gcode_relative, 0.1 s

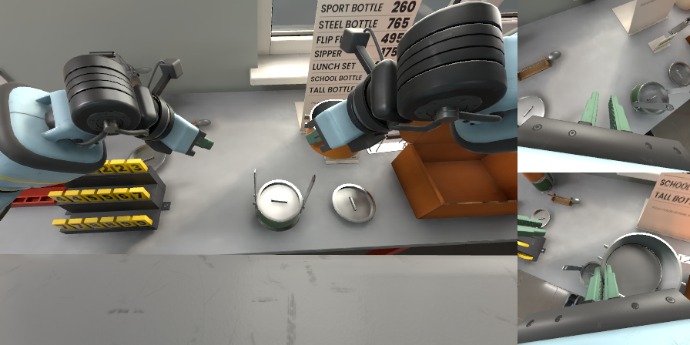R 427 -102 244, 41 28 -87, 56 -83 0, 5. L 468 119 185, 41 -33 -85, -63 -77 0, 20. Base. Camera 166 -1 535, 54 0 -84, 0 -100 0

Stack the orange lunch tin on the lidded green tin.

T1 G91 G1 X-2.5 Y17.2 Z-1.2 A0.0 B0.0 C0.0 S0.0
